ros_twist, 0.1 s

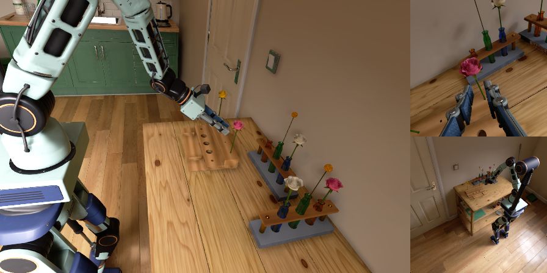R 578 131 1030, 78 -13 -61, -21 -98 -7, 24. Base. Camera 319 -539 1491, 22 78 -58, 97 -21 9

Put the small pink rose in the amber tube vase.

twist: {linear: {x: 0.018, y: 0.000, z: -0.017}, angular: {x: 0.06, y: -0.06, z: -0.09}}
gripper: {position: 0.024}
cmd_vel: {linear: {x: 0.000, y: 0.000}, angular: {z: 0.00}}
